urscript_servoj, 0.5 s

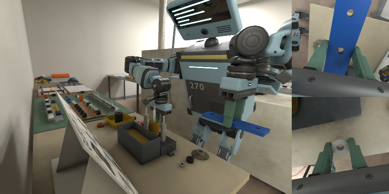R joints 114 23 -108 116 85 -74 93, 383 -60 44, 0 0 -100, 1 -100 0, 29. L joints 132 61 -100 115 -78 92 -38, 438 301 208, 2 -1 -100, 100 -2 2, 44. Torso joints 447. Base. Camera 874 472 369, -58 -78 -24, -80 59 2
servoj([1.9981, 0.4039, -1.8782, 2.0202, 1.4819, -1.2872, 1.6159]) # right
rq_move(188) # right
servoj([2.3042, 1.0718, -1.7440, 2.0051, -1.3680, 1.6065, -0.6665]) # left
rq_move(153) # left
set_torso([0.447])
set_base([0.000, 0.000, 0.0000])

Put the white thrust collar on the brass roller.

servoj([2.1665, 0.3455, -1.6949, 1.8450, 1.7560, -1.4650, 1.4703]) # right
rq_move(206) # right
servoj([2.3047, 1.0718, -1.7433, 2.0050, -1.3664, 1.6079, -0.6663]) # left
rq_move(179) # left
